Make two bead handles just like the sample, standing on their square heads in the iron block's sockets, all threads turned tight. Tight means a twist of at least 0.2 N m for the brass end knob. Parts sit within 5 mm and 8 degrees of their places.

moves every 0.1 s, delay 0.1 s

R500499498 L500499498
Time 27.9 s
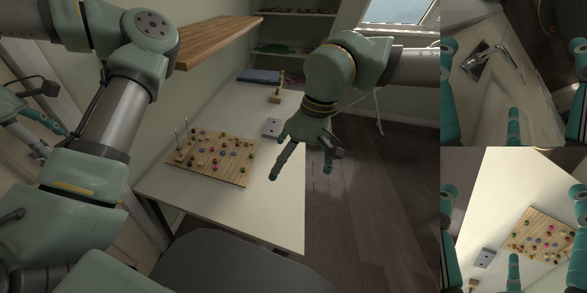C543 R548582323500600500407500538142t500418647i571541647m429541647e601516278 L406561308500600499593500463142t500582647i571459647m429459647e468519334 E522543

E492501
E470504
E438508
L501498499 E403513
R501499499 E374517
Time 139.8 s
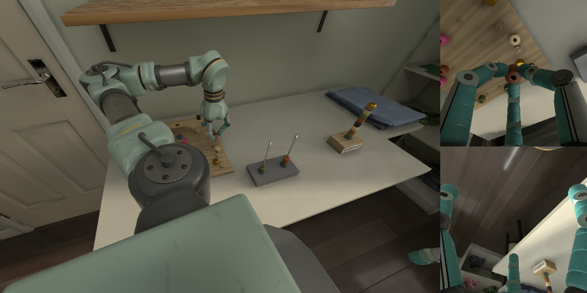C546 R602581261500600500462500593142t500418647i571541647m429541647e607515191 L496604367500600500598500519017t500515646i514492646m484492646e428551353 E567546

L552456469
L552456469
L553458468
L554462467
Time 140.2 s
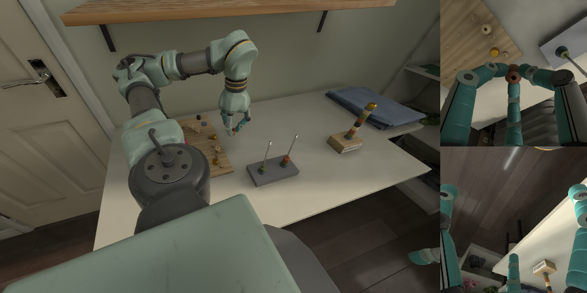C546 R602581261500600500462500593142t500418647i571541647m429541647e607515191 L512591358500600500598500519017t500515646i514492646m484492646e444550363 E567546

L556469466
L556476466
L549483471
L538488477
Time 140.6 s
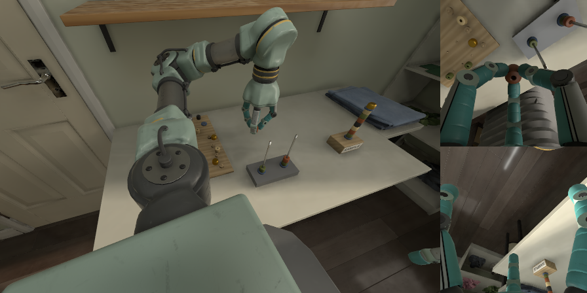C546 R602581261500600500462500593142t500418647i571541647m429541647e607515191 L529581349500600500598500519017t500515646i514492646m484492646e468549370 E567546

L524493485
hold
hold
hold
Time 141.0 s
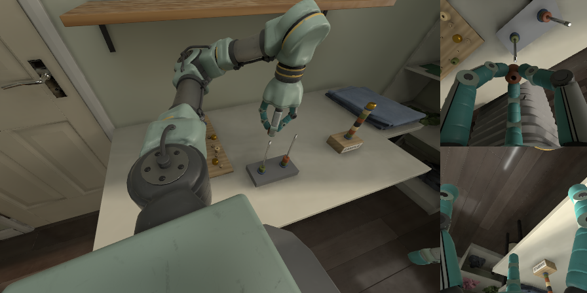C546 R601581261500600500462500593142t500418647i571541647m429541647e606515191 L538579343500600500598500519017t500515646i514492646m484492646e481548371 E567546

L500498498
hold
L500499498
L499506498
L500514498
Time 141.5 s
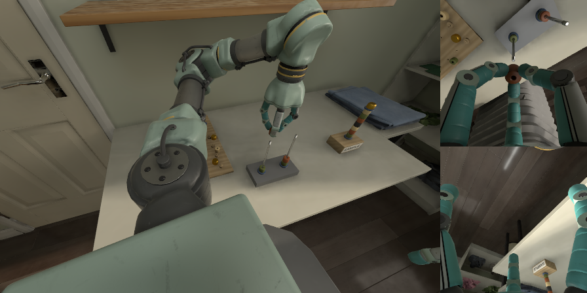C546 R601581261500600500462500593142t500418647i571541647m429541647e607515191 L539579343500600500598500519017t500515646i514492646m484492646e481548371 E567546

L499519499
L500520499
L500517499
L500514499
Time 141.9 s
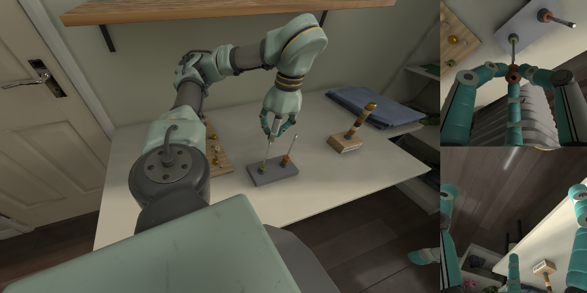C546 R601581261500600500462500593142t500418647i571541647m429541647e607515191 L539585343500600500598500519017t500515646i514492646m484492646e481551371 E567546

L499509498
hold
hold
hold
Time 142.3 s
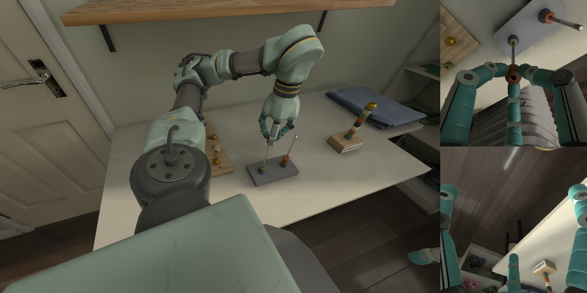C546 R601581261500600500462500593142t500418647i571541647m429541647e607515191 L539588343500600500598500519017t500515646i514492646m484492646e480553371 E567546

hold
L500512499
L500527499
L499546499i487506493m514506493e491515499
L499557499
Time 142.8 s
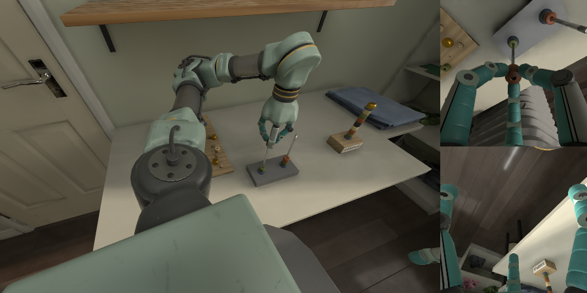C546 R601581261500600500462500593142t500418647i571541647m429541647e607515191 L539594343500600500598500519017t500515646i514492646m484491646e478555371 E567546

L499557498
L499548498t500493497i490505495m511505495
L499531498t500498499i497502498m504502498
L499516498t500501500i501500500m499500500
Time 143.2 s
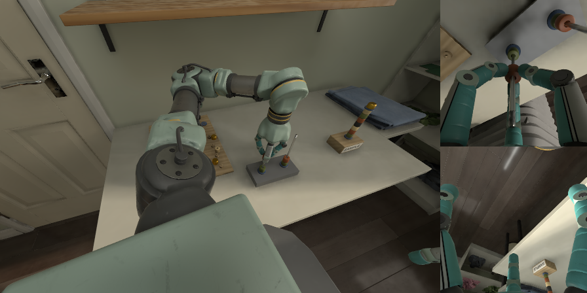C546 R601581261500600500462500593142t500418647i571541647m429541647e607515191 L539609343499600500598501519017t500515646i514492646m484491646e476559371 E567546

Lt500502500i501499500m498499500
Lt500503500i502498500m497499500
Lt500504500i503498500m497498500
Lt500503500
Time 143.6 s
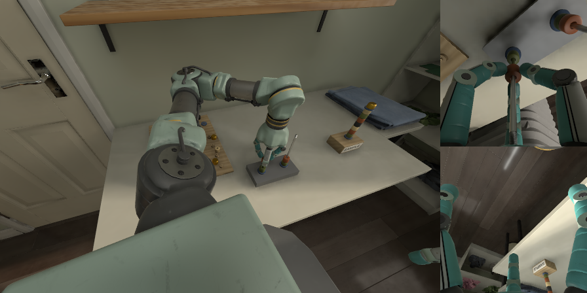C546 R601581261500600500462500593142t500418647i571541647m429541647e607515191 L539612343500600500598500519023t500518646i517490647m482490646e475560371 E567546

Lt500502500i502499500m499499500
L500497499t500502500
L500487499
L500473499i501500500
L499453499
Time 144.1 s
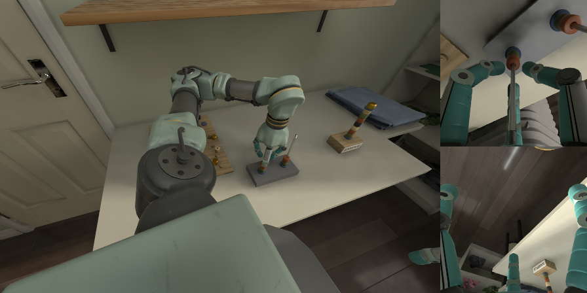C546 R601581261500600500462500593142t500418647i571541647m429541647e607515191 L539611343500600500598500519028t500522646i519489647m480489646e475560371 E567546

L499438499
L498430500
L495432501
L487447506500502500500
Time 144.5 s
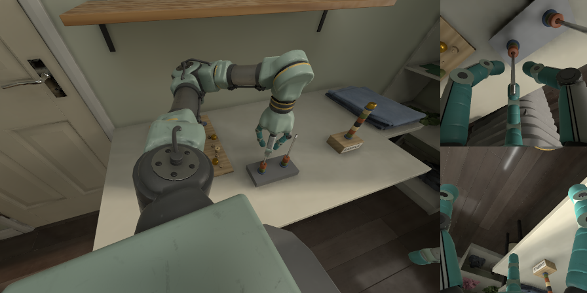C546 R601581261500600500462500593142t500418647i571541647m429541647e607515191 L539596343500600500598500519029t500522646i520489647m480489646e477555371 E567546

L477465513500505500500
L463486524500511500500
L452503532500517500500
L449521534500522500500
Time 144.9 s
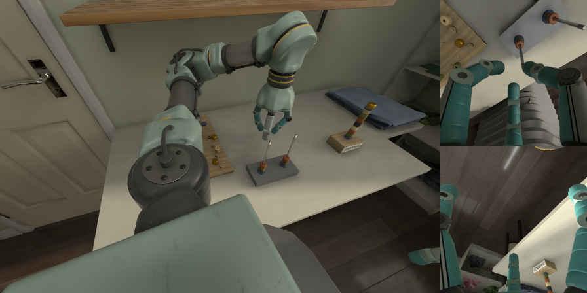C546 R601581261499600500462500593142t500418647i571541647m429541647e606515191 L534583347500600500599500515029t500522646i520489647m480489646e473550371 E567546

L450535533501525501500
L453545530501526501500
L456550528501527500500
L457552528500527500500e447500477
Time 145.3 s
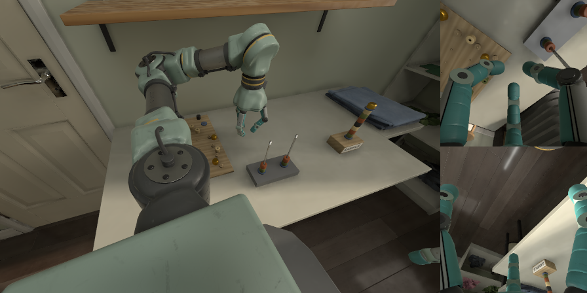C546 R602581261500600500462500593142t500418647i571541647m429541647e607515191 L519591357500600500600500491029t500522646i520489647m480489646e452551366 E567546

L457554528500527500500
L457555528500526500500
L458554527500524500500
L464547522501517499500
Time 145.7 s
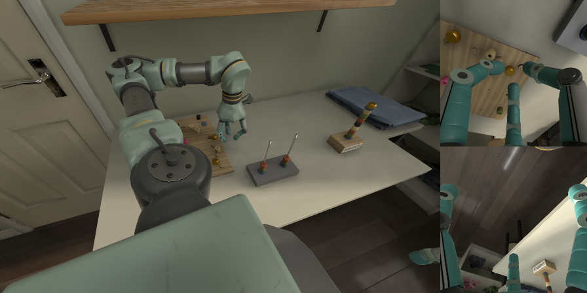C546 R602581261499600500462500593142t500418647i571541647m429541647e607515191 L507608366500600500593500464029t500522646i520489647m480489646e437550359 E567546

L473538516501510499500
L483524509
L491513504
hold
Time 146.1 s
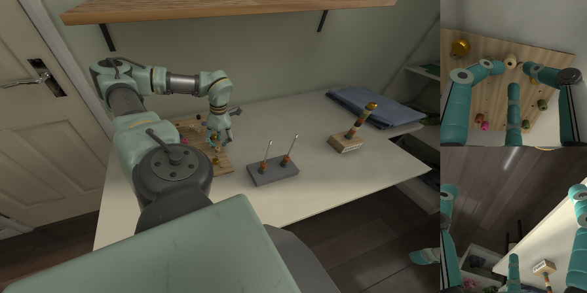C546 R602581261500600500462500593142t500418647i571541647m429541647e607515191 L497621372500600500587500450029t500522646i520489647m480489646e430549354 E567546

hold
L499499499500500500500
hold
L500498499
L500499499
L500506499
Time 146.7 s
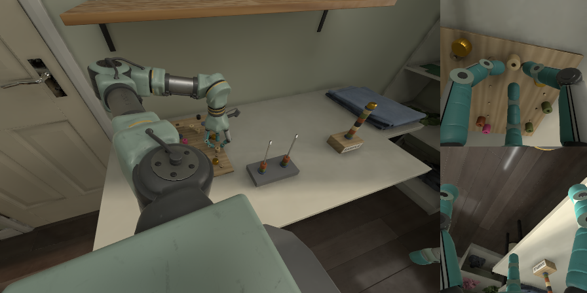C546 R602581261500600500462500593142t500418647i571541647m429541647e607515191 L496622373500600500587500450029t500522646i520489647m480489646e430549354 E567546

L500514499e503505503
L499520499e505508504
L500521500e505508504
L500515499e504504503
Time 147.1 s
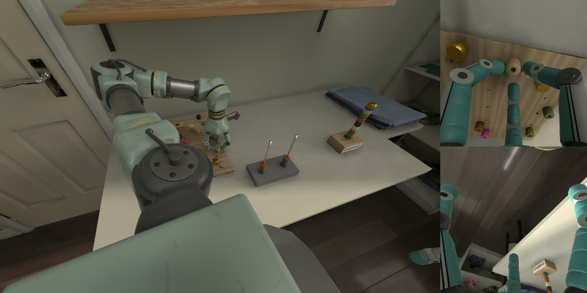C546 R602581261500600500462500593142t500418647i571541647m429541647e607515191 L496627373500600500587500450029t500522646i520489647m480489646e430550355 E567546

L500509499
hold
Lt500497500i496502500m503502500
Lt500491500i495502500m504502500
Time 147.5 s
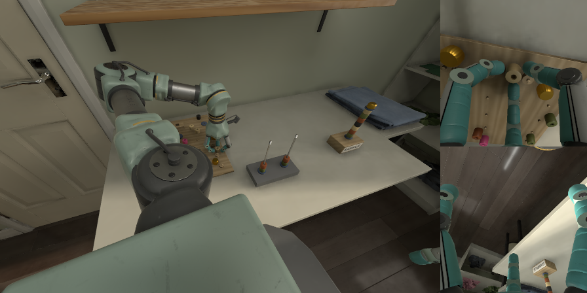C546 R602581261500600500462500593142t500418647i571541647m429541647e607515191 L497630373500600500587500450029t500522646i520489647m480489646e431551355 E567546

Lt500496501i495502500m504502500
Lt500496500i495503500m504502500
Lt500499499i497502498m502502499
Lt500494497i492505496m507504496
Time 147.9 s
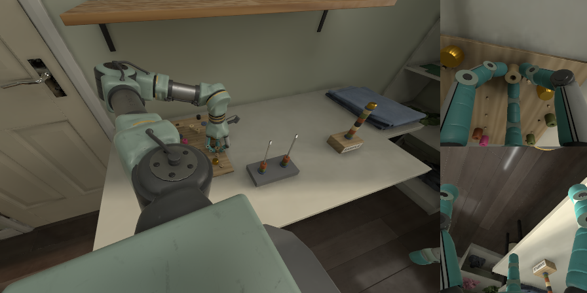C546 R602581261500600500462500593142t500418647i571541647m429541647e607515191 L497630373500600500587500450020t500517647i515491647m483490647e431551355 E567546

Lt500490495i488507493m512507493
Lt500489495i487508493m513507493
L499497499
L499490499
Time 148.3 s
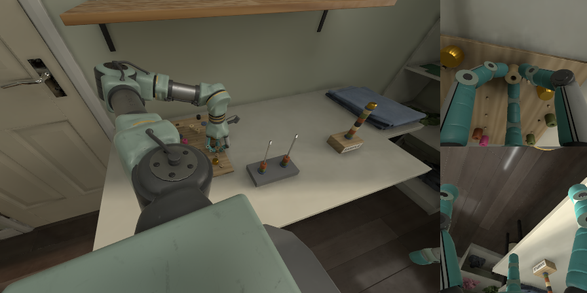C546 R602581261500600500462500593142t500418647i571541647m429541647e607515191 L496630373500600500587500450017t500516646i514492646m485491646e431551355 E567546

L500481498
L505468497500498500500
L511457495500496500500
L523450491500491500500
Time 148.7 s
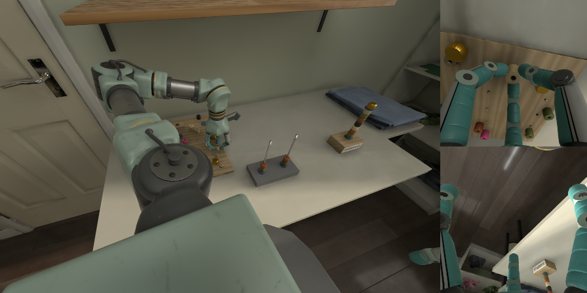C546 R602581261500600500462500593142t500418647i571541647m429541647e607515191 L497625373500600500587500451017t500516646i514492646m485491646e431550355 E567546

L534447487500488500500
L543446484500484500500
L547447482500483500500
L548447482500481500500
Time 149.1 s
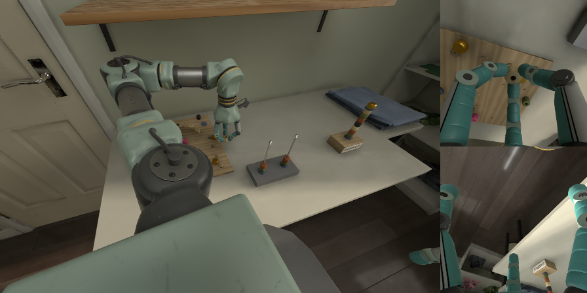C546 R602581261500600500462500593142t500418647i571541647m429541647e607515191 L507609369500600500592500462017t500516646i514492646m485491646e436549358 E567546

L548447481500481500500
L549447481500480500500
L549448481500480500500
L552452480500480500500e571497518
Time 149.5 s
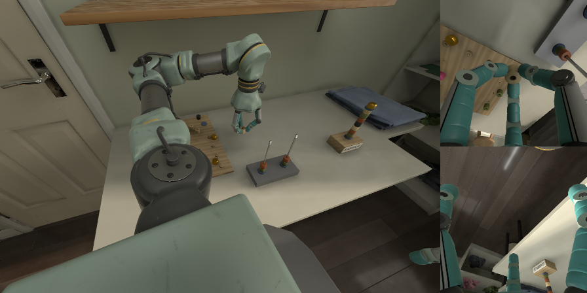C546 R602581261500600500462500593142t500418647i571541647m429541647e607515191 L522594364500600500598500481017t500516646i514492646m485491646e451551365 E567546

L554457479500481500500e573493514
L559467478500481500500m511508494e573488510
L563477476500482500500e574484505
L565484476500483500500e571484501
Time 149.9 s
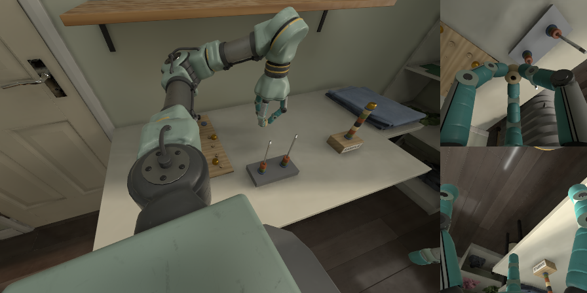C546 R602581261500600500462500593142t500418647i571541647m429541647e607515191 L538582359500600500600500501017t500516646i514492646m484491646e471550370 E567546

L564488476500484500500e568484497
L554491480500488500500e556486495
L541494484500492500500e544489494
L525496489
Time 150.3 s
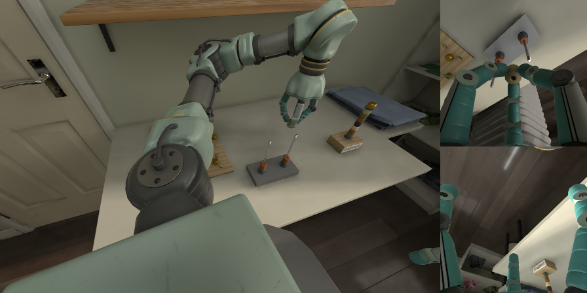C546 R601581261500600500462500593142t500418647i571541647m429541647e606515191 L557579352500600500599500516017t500516646i514492646m484491646e491545370 E567546

hold
hold
L501498498
hold
hold
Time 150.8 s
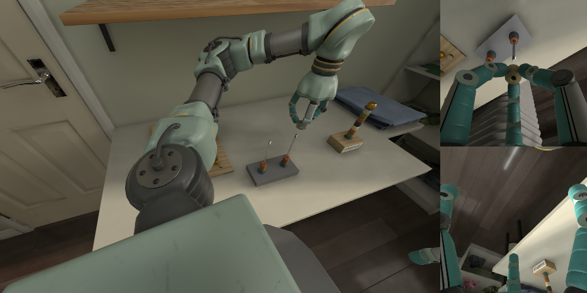C546 R601581261500600500462500593142t500418647i571541647m429541647e606515191 L561578350500600500598500519017t500516646i514492646m484491646e498543369 E567546

L500506499
L500514499
L500519499
L500520499
L499517499
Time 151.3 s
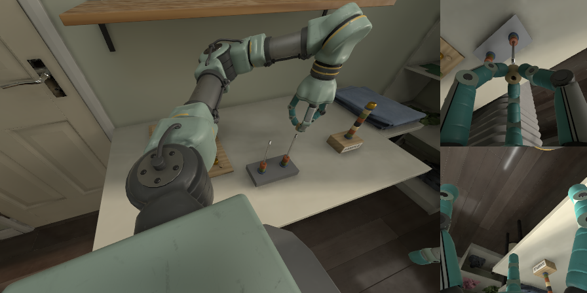C546 R601581261500600500462500593142t500418647i571541647m429541647e606515191 L562582351500600500598500519017t500516646i514492646m484491646e498546370 E567546

L499514499
L499509499
hold
hold
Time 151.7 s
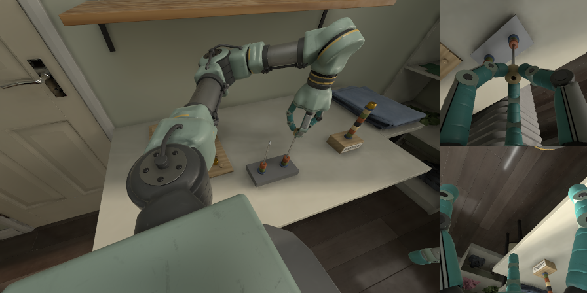C546 R601581261500600500462500593142t500418647i571541647m429541647e606515191 L562587351500600500598500519017t500516646i514492646m484491646e497548370 E567546

hold
hold
L499512499
L499527499
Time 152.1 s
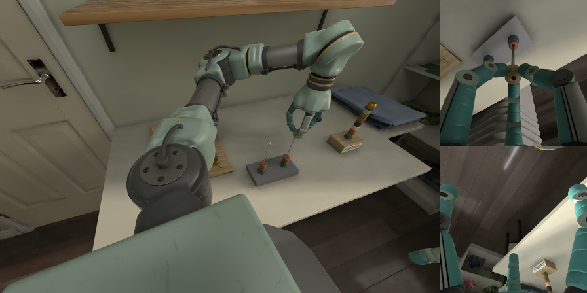C546 R601581261500600500462500593142t500418647i571541647m429541647e606515191 L562587351500600500598500519017t500516646i514492646m484491646e497548370 E567546

L499546499
L500557498
L500557498
L499548498t500492496i491506495m509506496
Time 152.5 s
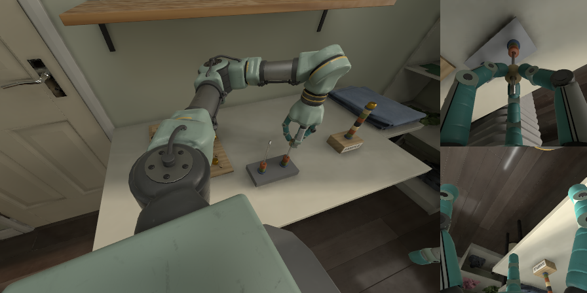C546 R601581261500600500462500593142t500418647i571541647m429541647e606515191 L562601351500600500598500519017t500516646i514492646m484491646e496554370 E567546

L499531498t500497499i497502499m503502499
L499516499t500501500i501500500m499500500
Lt500502500i502499500m498499500
L499501499t500503500i503498500m497498500
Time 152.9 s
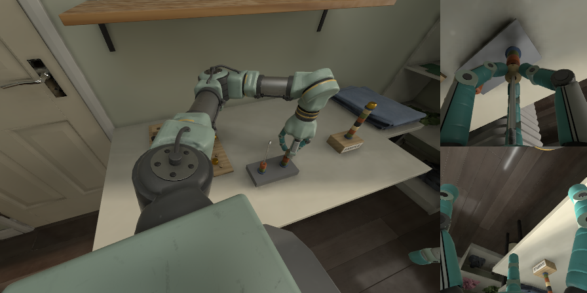C546 R601581261500600500462500593142t500418647i571541647m429541647e606515191 L562611351500600500598500519020t500517646i516491647m483491646e495560370 E567546

Lt500503500
Lt500503500i503498500
Lt500503500
L500496499
L500486499
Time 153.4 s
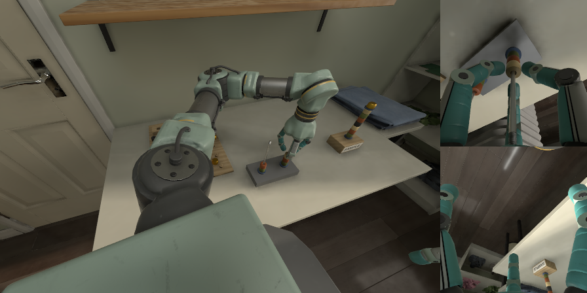C546 R601581261500600500462500593142t500418647i571541647m429541647e606515191 L562611351500600500598500519027t500521646i519489647m480489646e494560370 E567546

L500473499
L499454499
L499439498
L498431499
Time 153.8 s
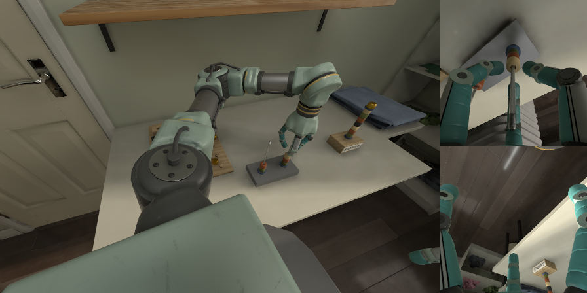C546 R601581261500600500462500593142t500418647i571541647m429541647e606515191 L562606351500600500598500519029t500522646i520489647m480489646e495557370 E567546

L495432499
L486445501
L474462504500499500500
L456480508500498500500
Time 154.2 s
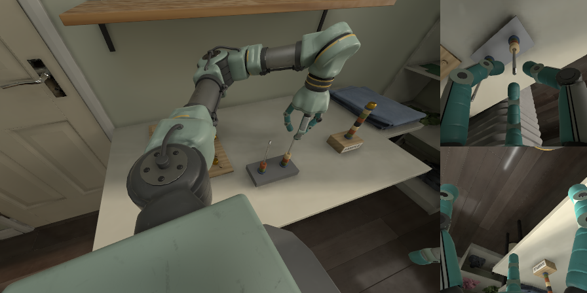C546 R601581261500600500462500593142t500418647i571541647m429541647e606515191 L561586351500600500598500519029t500522646i520489647m480489646e496547370 E567546

L441493512500496500500
L430501514500496500500
L425505515500495500500
L425512514500495501500
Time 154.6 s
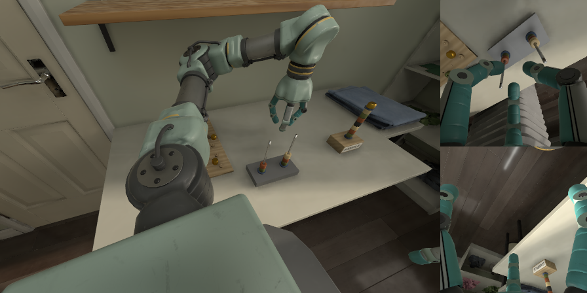C546 R601581261499600500462500593142t500418647i571541647m429541647e606515191 L543582355501600500598499522029t500522646i520489647m480489646e475547371 E567546

L427519514500495501500
L429527514500495501500
L430531514500494501500
L431534514500494500500
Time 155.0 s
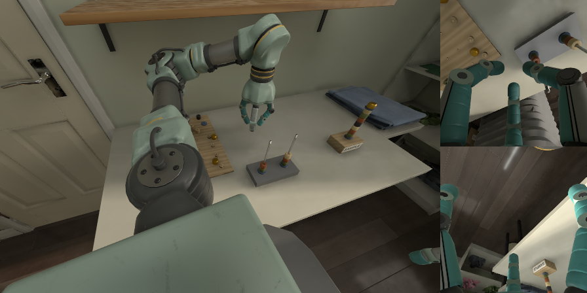C546 R601581261499600500462500593142t500418647i571541647m429541647e607515191 L524587359500600500596500526029t500522646i520489647m480489646e458550368 E567546

L431533513500494500500
L429531514501494500500
Re500500502 L428527514501494500500e434507456
L427524515501494500500e440507453
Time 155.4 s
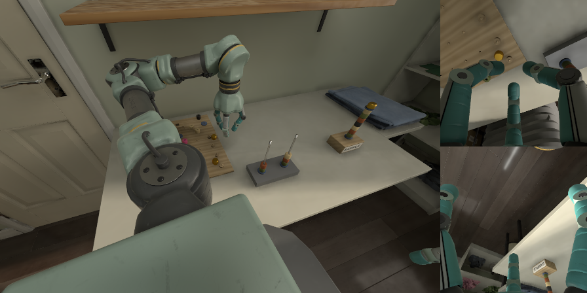C546 R602581261499600500462500593142t500418647i571541647m429541647e607515191 L504597364500600500595500532029t500522646i520489647m480489646e435553358 E567546

L426522515500495500500e443506450
L426521515500495500500e450504450
L425521515500495500500e455503450
L426521515500495500500e461502452
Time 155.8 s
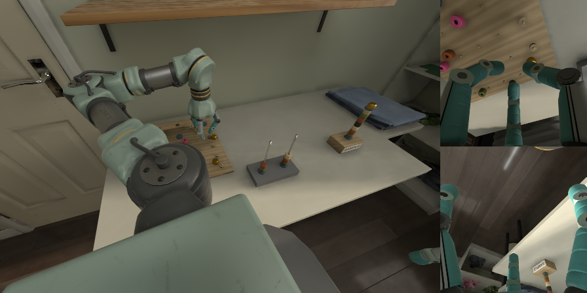C546 R602581261499600500462500593142t500418647i571541647m429541647e607515191 L479606370501600500592500538029t500522646i520488647m480489646e413555339 E567546

L426521515500494501500e467502455
L426520515501495501500e473502459
L425520515501495501500e477502462
L426521515501496500500e481503466
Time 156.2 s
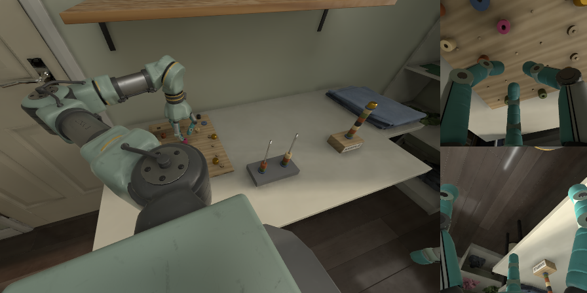C546 R602581261500600500462500593142t500418647i571541647m429541647e607515191 L460611374500600500590500543029t500522646i520489647m480489646e406555329 E567546

L429522514500496500500e486504473
L440521511e490507479
L454519508
L472513505
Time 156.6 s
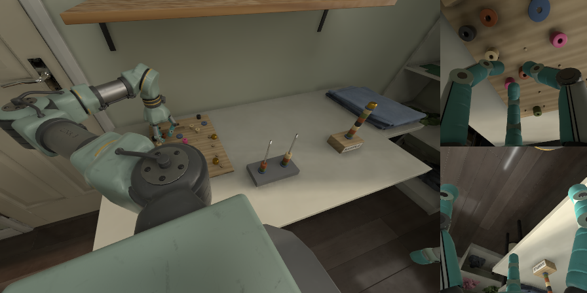C546 R602581261500600500462500593142t500418647i571541647m429541647e607515191 L439618379501600500588500547029t500522646i520488647m480489646e401556319 E567546

L486507502
hold
hold
hold
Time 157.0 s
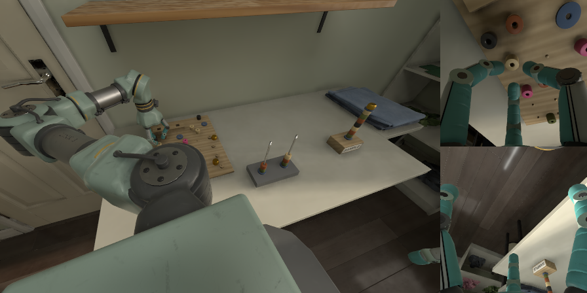C546 R602582261500600500462500593142t500418647i571541647m429541647e607516191 L432623380500600500588500547029t500522646i520488647m480489646e400559317 E567546

L499499499
L499500499
L499507499
L499515499
L499520499
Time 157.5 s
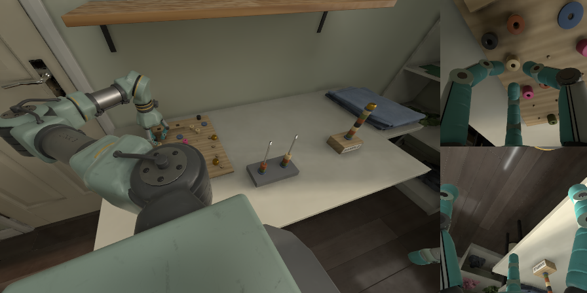C546 R602582261500600500462500593142t500418647i571541647m429541647e607516191 L431624380500600500588500547029t500522646i520488647m480489646e400559317 E567546

L499521499
L500515499
hold
L500503499
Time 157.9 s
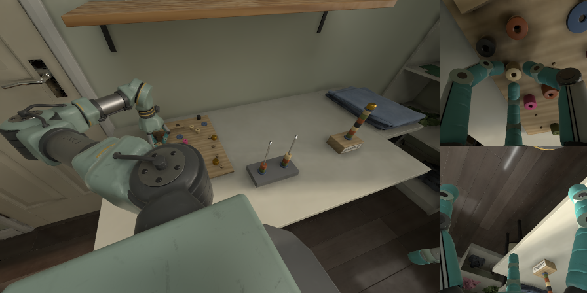C546 R602582261500600500462500593142t500418647i571541647m429541647e607515191 L431630380500600500588500547029t500522646i520488647m480489646e400562317 E567546

Lt500496500i496502500m504502500
Li496503500
Lt500496500i496503500m504502500
Lt500496500i495503500m504502500
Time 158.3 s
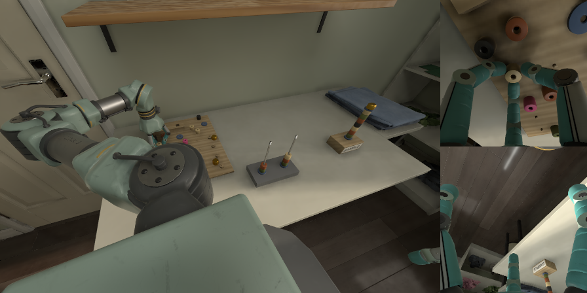C546 R602582261500600500462500593142t500418647i571541647m429541647e607515191 L431631380500600500588500547022t500519646i517490647m483491647e400562318 E567546

Lt500496500i495503500m504502500
Lt500498499i496502498m503502498
Lt500494497i491505495m509505495
Lt500490495i486508492m513507492
L500497499t500490495i486508492m514507493
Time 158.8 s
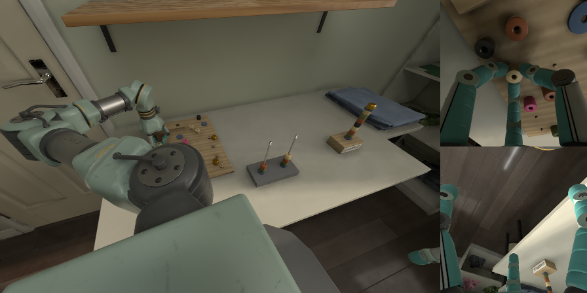C546 R602582261500600500462500593142t500418647i571541647m429541647e607515191 L431631380500600500588500547018t500517646i515492647m485492646e400562318 E567546

L500489499m513507493
L501480498e499492500
L506470497e499486501
L514464494e500484503
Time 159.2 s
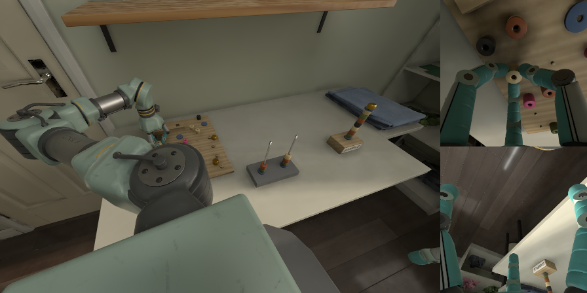C546 R602581261500600500462500593142t500418647i571541647m429541647e607515191 L432627380500600500588500547017t500516646i514492647m485492646e400560317 E567546

L529464489e501485505
L544466483e504488510
L557470479e507492516
L563472477e512493524
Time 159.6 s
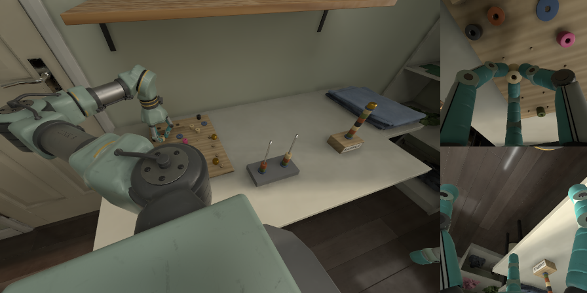C546 R602581261500600500462500593142t500418647i571541647m429541647e607515191 L440617377500600500588500547017t500516646i514492646m485492646e400556318 E567546

L566473476e515495529
L567474475e519497534
L567474475500500500500e523499538
L567474475e530501544
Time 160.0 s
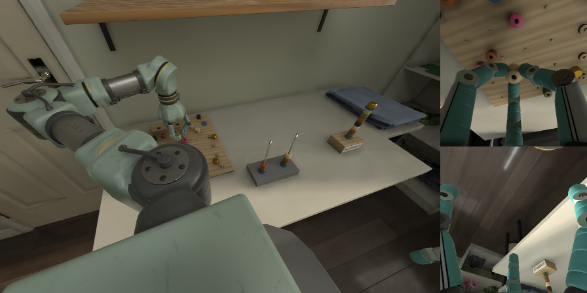C546 R602581261500600500462500593142t500418647i571541647m429541647e607515191 L460609370500600500588500547017t500516646i514492646m485492646e404554326 E567546

L567474475
L567473475
L566472475
L566471475
